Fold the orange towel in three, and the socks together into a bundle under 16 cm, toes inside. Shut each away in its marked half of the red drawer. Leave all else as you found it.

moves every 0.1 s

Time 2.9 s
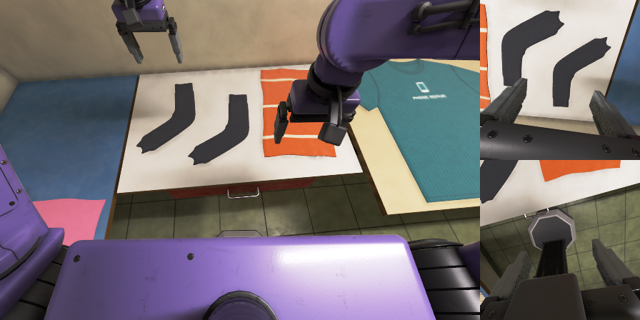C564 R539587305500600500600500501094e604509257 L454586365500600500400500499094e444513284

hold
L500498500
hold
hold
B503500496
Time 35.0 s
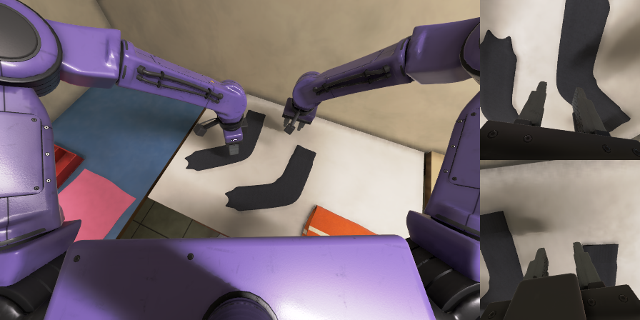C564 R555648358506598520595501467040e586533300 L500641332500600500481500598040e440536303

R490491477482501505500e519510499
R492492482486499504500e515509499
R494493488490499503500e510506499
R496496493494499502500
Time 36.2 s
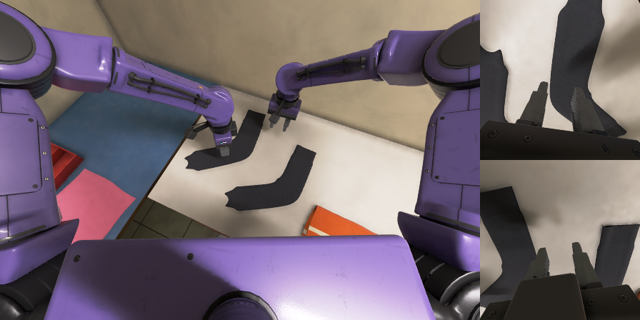C564 R540650358500600499594499467037e583542305 L491648333500600500479500598037e435537303

R444525535e452544521 L457531505500497500500e475515502
R445527534 L459532505
R449528531501501501500 L462533504500498500500
R461529524 L471533504
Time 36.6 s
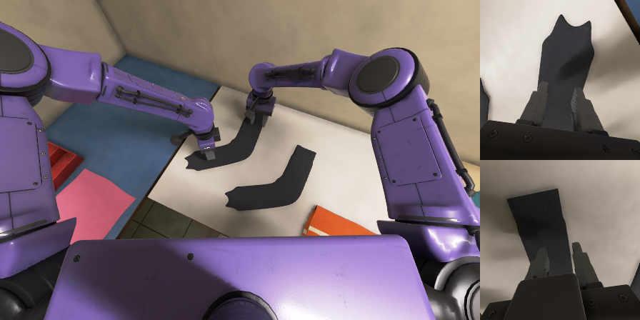C564 R523659369500600499594499467037e567558312 L478659335500600500477500597037e428543304

R475528515 L481531502500499500500
R488528508 L490530501
R496527503 L497527500
R499520501 L499520499
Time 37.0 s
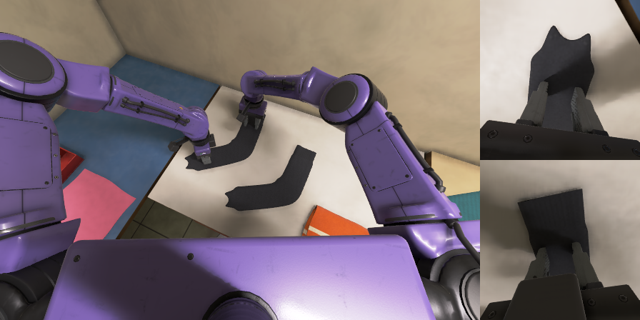C564 R518668372500600499594500467037e558570312 L474668335500600500477500597037e427549306

hold
R500504500
hold
L500503500
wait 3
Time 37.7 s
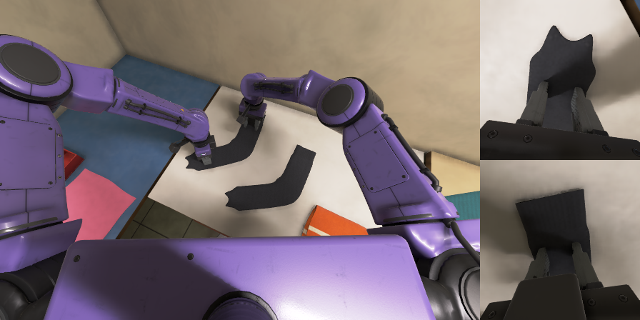C564 R518669373500600500594500467037e558572312 L474669336500600500477500597037e428550307

R501503500500500500490 L500503499500500500490
R501503499500500500490 L501503499500500500490
R502503499500500500490 L501503499500500500490
R502503498500500500490 L502503498
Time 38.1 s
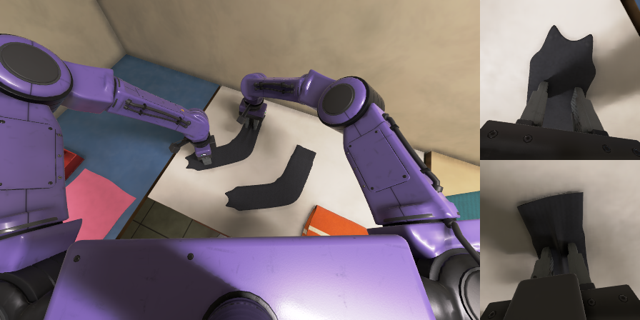C564 R519669372500600500594500467018e558571312 L474669335500600500476500597037e429550307

R502503498500500500491
R502503498499500500491 L502503497
R502503498499500500495 L502503498500500500490
R502503498 L502503498500500500490
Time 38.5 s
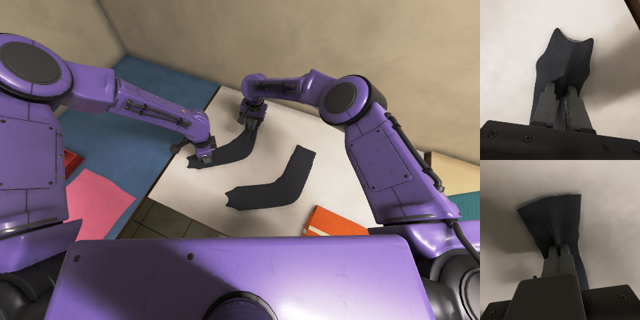C564 R519669372500600500594501467004e559571312 L475669335500600500477500597018e429550307

R503503498 L502503499500500500491
R503503498 L502503498499500500491
R503503498
R503503498 L502503498499500500495
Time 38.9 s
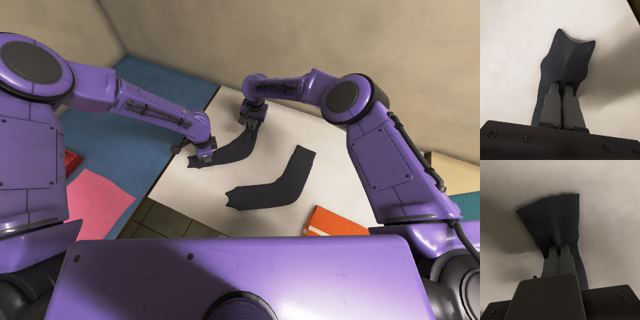C564 R519669371499600500594501467004e560570312 L475669334500600500477500597007e430549307

hold
hold
hold
hold
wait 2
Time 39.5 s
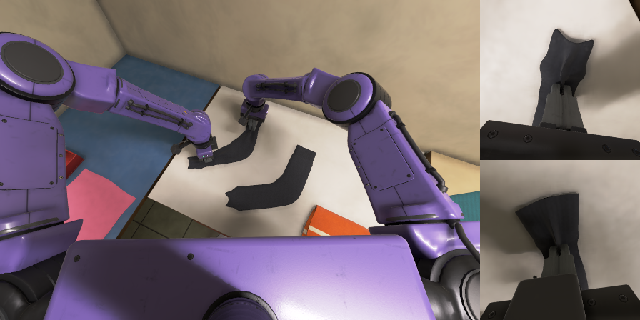C564 R520669371499600500594501466004e560569312 L476669334500600500477500597004e430549307

R501489500 L500489499e494494497
R501474500 L501475499e490486493
R501455500 L501456500e486473487
R503444497e516459497 L503445497e486467483
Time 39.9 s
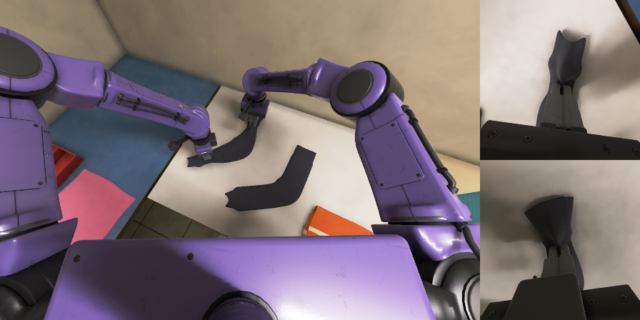C564 R520661370500600500594500467004e561564311 L476661333500600500477500597004e427545304

R510442488e524452493 L509443489e491464481
R520449478500501500500e531449489 L518449480500501500500e499467483
R532464466499502500500e538449485 L528465470500503501500e511473488
R541480456499503500500e542454481 L536480462500504501500
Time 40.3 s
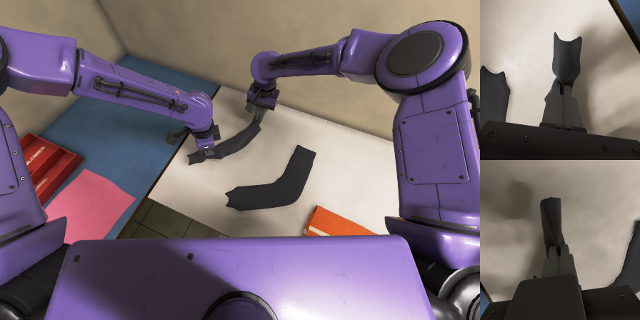C564 R527645364500600501594501465004e571547309 L482645327500600501478499598004e426534299

R547493449499504500500e543461479 L541493457499504500500
R549499447499504500500e542466477 L544499455499504500500
R549501446499504500500e540470475 L544501454499504500500
R549502446499504499500e538473473 L544502453500504500500
